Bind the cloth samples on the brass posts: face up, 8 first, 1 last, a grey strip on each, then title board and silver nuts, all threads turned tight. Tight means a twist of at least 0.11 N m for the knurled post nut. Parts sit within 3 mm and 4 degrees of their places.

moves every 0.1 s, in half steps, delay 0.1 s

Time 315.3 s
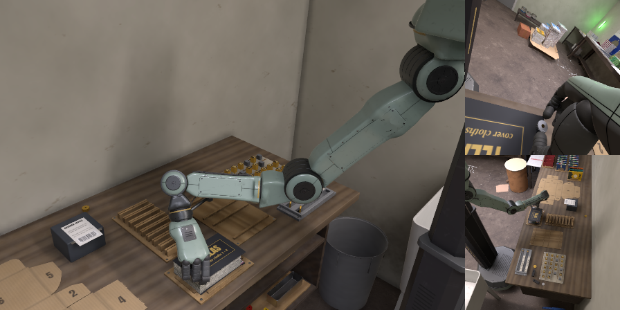C528 R481714461500600499544499410015t523533629i523580630m508553589r487548580e548649487

hold
hold
hold
Rt500501500i500499500
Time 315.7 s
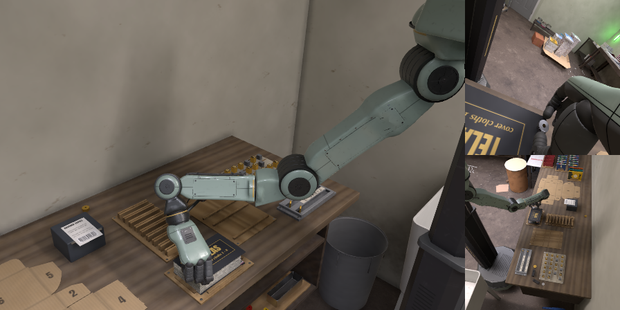C528 R482714461500600500554500416015t523533629i523580630m508553589r487548580e546646485

Rt500505500i501495500
hold
Ri501495500
Rt499498500i500495500
Rt500497500i500495500
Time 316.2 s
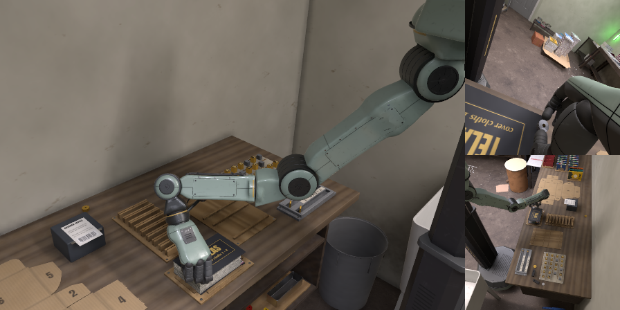C528 R482714461500600500553500415008t523537629i524575630m508553589r487548580e546646485

Rt500497500i500495500
Rt500502499i500498499m500500499r500500499
Rt501507498i501495497m500500496r500500497
Rt501511496i502492495r500500496
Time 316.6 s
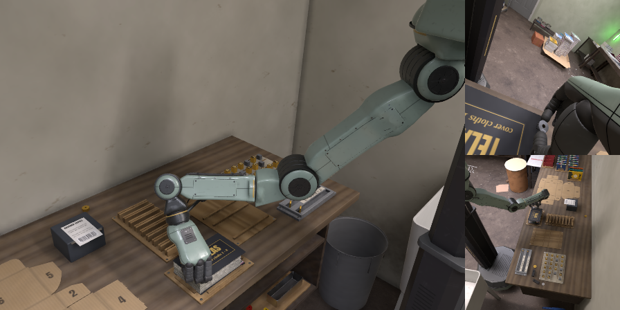C528 R482714461500600500553500415009t522534629i524572631m508553589r487548580e546646485

R500500502500504500500t501509497m500500496
R498500502500530500500t501509497i502491496m500500496r500500497
R498500502500562500500i501490496m500500496r500500497
R500500504500578500500t501509497m500500496r500500497
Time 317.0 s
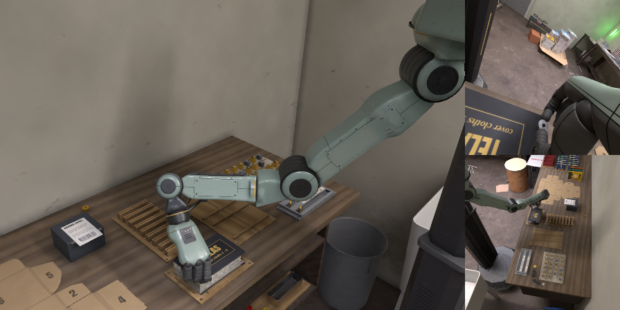C528 R481714461500600500550500413005t523538628i525571630m508553585r487548576e548649486

R500500504500580502500m500500496r500501497
R500500504500580502500m500500496r500501497
R500502504500580502500
R500502504500580500500m500501497r500501497
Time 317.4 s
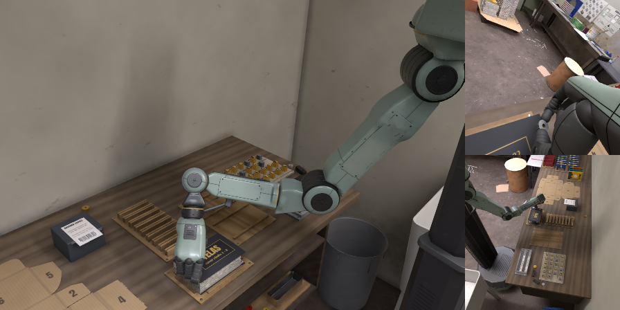C528 R481714461500600501487501401005t522538628i524571630m508553579r487549571e565661489

R502502504500580500500
R502502504500576502500
R502502502500572502500r500502499
R502500502500568502500
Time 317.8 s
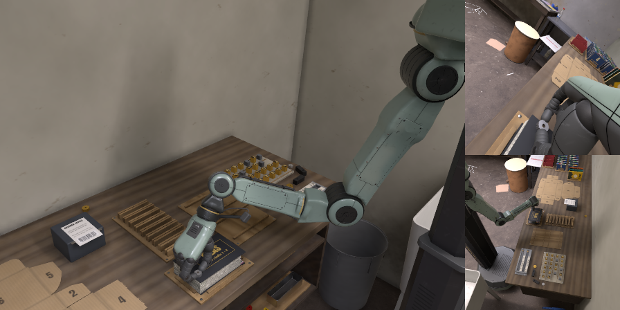C528 R481714462501600500434500425005t522538628i524571630m508554576r487550568e582669487

R502500502502564500500
R502502502502562500500
R502502502502562502500
R504500502500560500500
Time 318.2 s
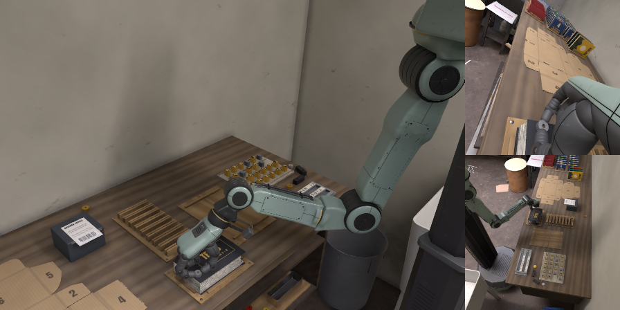C528 R481714462501600500406501466005t522538628i524571630m508554576r487552568e592672484

R502500500500558500500
R502502500500560500500
R502500500500562500500
R502500500502562500500
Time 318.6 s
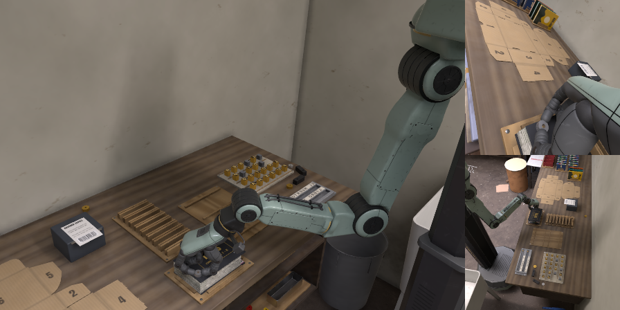C528 R482714463500600500401500512005t522538628i524570630m508554576r487552568e595672482

R502500498502564500500
R502500498500568500500
R502500498500572500500
R502500498500576498500
